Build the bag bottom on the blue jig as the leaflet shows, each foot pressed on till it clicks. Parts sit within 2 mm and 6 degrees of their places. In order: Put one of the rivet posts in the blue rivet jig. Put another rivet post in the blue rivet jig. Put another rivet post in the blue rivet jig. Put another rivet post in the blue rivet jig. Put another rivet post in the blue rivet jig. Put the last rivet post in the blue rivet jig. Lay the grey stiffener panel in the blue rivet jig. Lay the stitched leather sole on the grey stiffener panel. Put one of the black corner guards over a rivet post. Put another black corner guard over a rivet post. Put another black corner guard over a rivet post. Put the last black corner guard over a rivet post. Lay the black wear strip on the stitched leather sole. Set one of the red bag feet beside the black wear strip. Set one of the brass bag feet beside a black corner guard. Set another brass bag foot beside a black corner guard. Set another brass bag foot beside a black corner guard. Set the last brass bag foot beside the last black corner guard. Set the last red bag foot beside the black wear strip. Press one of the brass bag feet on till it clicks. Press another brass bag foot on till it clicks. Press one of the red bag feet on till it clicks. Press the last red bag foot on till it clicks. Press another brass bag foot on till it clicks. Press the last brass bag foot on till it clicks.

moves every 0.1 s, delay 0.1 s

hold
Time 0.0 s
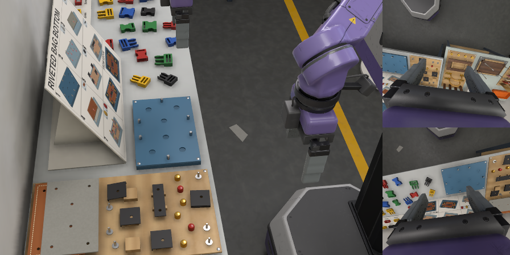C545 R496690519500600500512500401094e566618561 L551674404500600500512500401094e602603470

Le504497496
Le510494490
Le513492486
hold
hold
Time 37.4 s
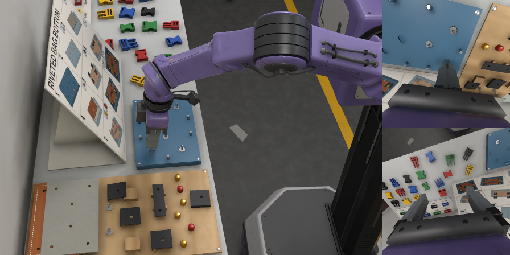C545 R465690576500600500505500400094e546617589 L479740473486599498512500401004e541635435

L501513500
L501515500
L500511500
L501506500
L502503500501500499500
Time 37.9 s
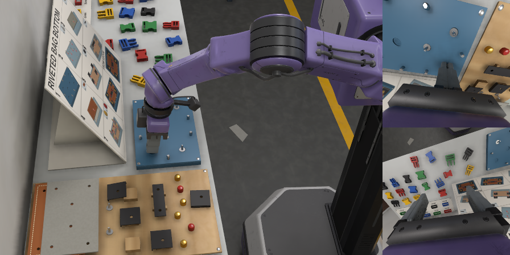C545 R465691576500600500505500400094e546617589 L479745473486599498512499401004e540637436

L501501500501500492500
L500502500502500486500
L500502500502500487500
L500502500501500493500
hold
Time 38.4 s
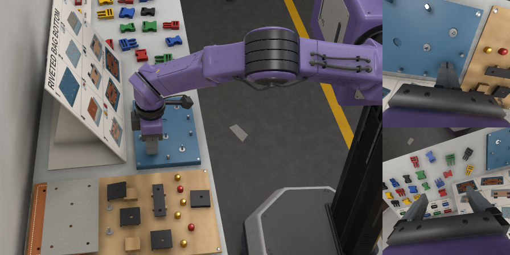C545 R465691576500600500505500400094e546617589 L479746473500600500512500401004e537643435

hold
hold
hold
L500501500500500500511
hold
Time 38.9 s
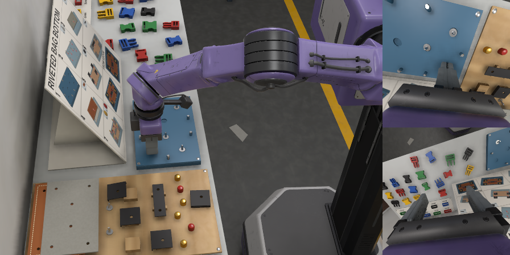C545 R465690576500600500505500400094e546617589 L479746473500600500512500401005e537643436

hold
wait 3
L500491500
L498483496
L493477482
L488479465e508498478
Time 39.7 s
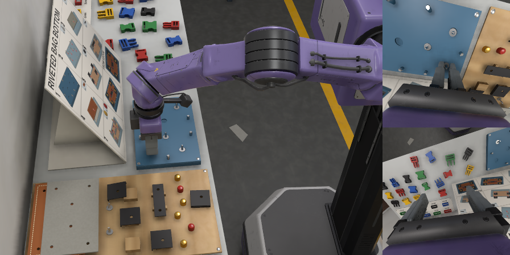C545 R465691576500600500505500400094e546617589 L478744472500600500512500401015e538642435

L482486450
L479493442500500500505
L478499439
L478500439
L479500441e501519484
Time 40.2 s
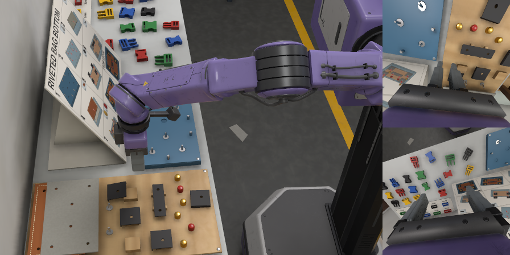C545 R465690576500600500505500400094e546617589 L471738451500600500512500401020e541644426

L479499441e500522486
L480501443
L481503446
L483505456
L487507466
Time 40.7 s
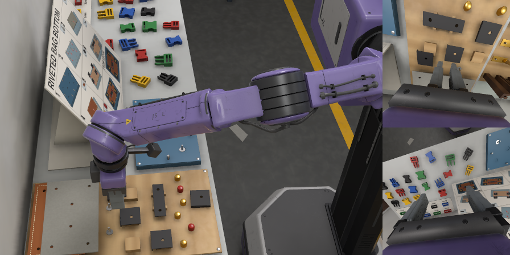C545 R465690576500600500505500400094e546617589 L462738425500600500512500401020e541654420

L492509479
L496509489
L498506496
hold
hold
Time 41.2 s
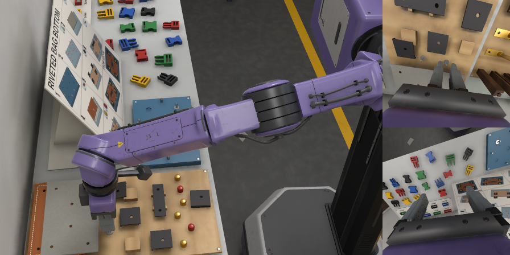C545 R465690576500600500505500400094e546617589 L459742415500600500512500401020e538662422

hold
L500509500
L501517499
L501519499
L500512499
